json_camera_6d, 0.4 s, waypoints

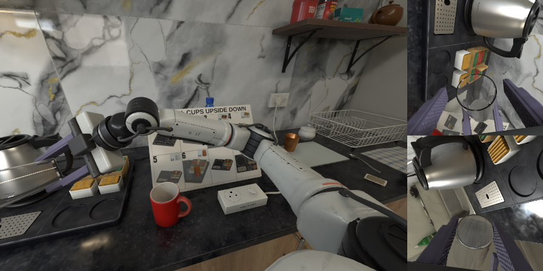R -346 85 344, -87 48 15, 47 88 -9, 58. L -400 107 266, 1 9 100, -47 -88 9, 96. Base. Head -46 24. Camera 408, 0 -91 -41
{"right": {"position": [-0.346, 0.085, 0.344], "rotation": [0.173, 0.010, 0.985, 0.469, 0.879, -0.092], "gripper": 0.058}, "left": {"position": [-0.400, 0.107, 0.266], "rotation": [-0.884, 0.466, -0.031, -0.467, -0.880, 0.087], "gripper": 0.096}, "base": [0.000, 0.000, 0.000], "head": [-0.810, 0.420]}

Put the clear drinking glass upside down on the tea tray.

{"right": {"position": [-0.342, 0.087, 0.344], "rotation": [0.125, -0.120, 0.985, 0.513, 0.858, 0.039], "gripper": 0.048}, "left": {"position": [-0.420, 0.114, 0.214], "rotation": [-0.962, 0.271, -0.028, -0.272, -0.954, 0.125], "gripper": 0.096}, "base": [0.000, 0.000, 0.000], "head": [-0.810, 0.420]}
